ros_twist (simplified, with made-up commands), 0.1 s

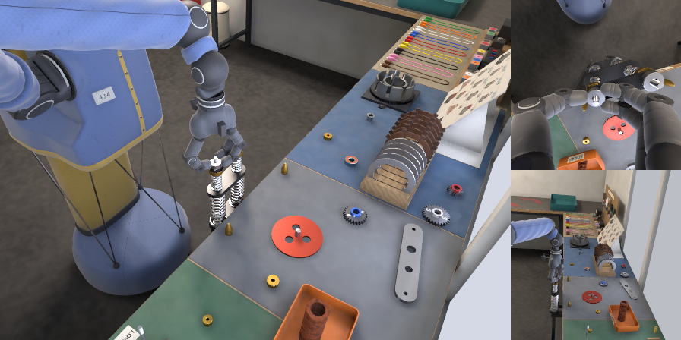R 635 -111 141, 0 1 -100, 38 93 1, 18, tips 0 -23 158, 15 16 160, -15 19 161. Base. Camera 1088 -664 782, -38 63 -68, 84 54 3

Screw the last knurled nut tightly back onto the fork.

twist: {linear: {x: 0.000, y: 0.000, z: 0.000}, angular: {x: 0.00, y: 0.00, z: 0.00}}
gripper: {position: 0.004}
thumb: {thumb_x: 0.000, thumb_y: -0.158, thumb_z: 0.068}
index: {index_x: 0.000, index_y: 0.151, index_z: 0.088}
middle: {middle_x: 0.000, middle_y: 0.144, middle_z: 0.080}
cmd_vel: {linear: {x: 0.000, y: 0.000}, angular: {z: 0.00}}
